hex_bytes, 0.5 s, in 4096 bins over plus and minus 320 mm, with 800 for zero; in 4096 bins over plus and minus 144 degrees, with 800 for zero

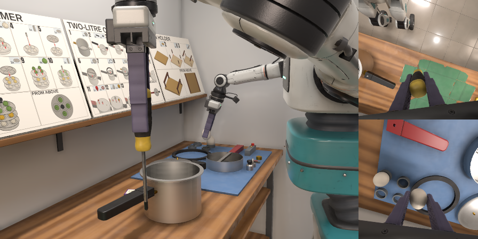R 120 311 1445, -28 95 9, -26 1 -96, 42. L -62 84 491, 0 100 0, 0 0 -100, 29. Base. Camera 412, 0 16 99, 100 3 0

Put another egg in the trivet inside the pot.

7EEB8E76773E7FF586AFE800800800800800800FF9800800800
